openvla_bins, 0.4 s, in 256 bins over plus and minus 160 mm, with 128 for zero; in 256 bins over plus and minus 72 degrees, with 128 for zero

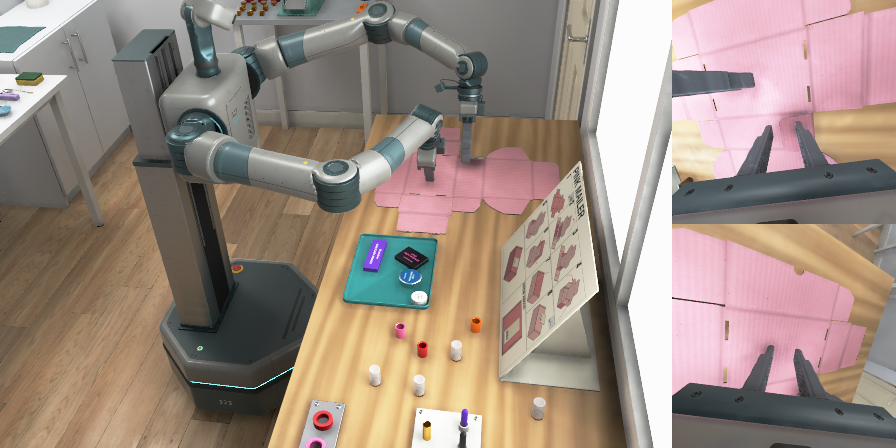R 271 -152 1958, 17 41 89, 14 -91 39, 37. L 377 -199 1987, 2 91 42, 21 -41 89, 41. Base. Camera 1104, -8 -79 -60

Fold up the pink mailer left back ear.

128 127 128 128 128 128 80 127 120 125 129 128 127 80 128 128 128
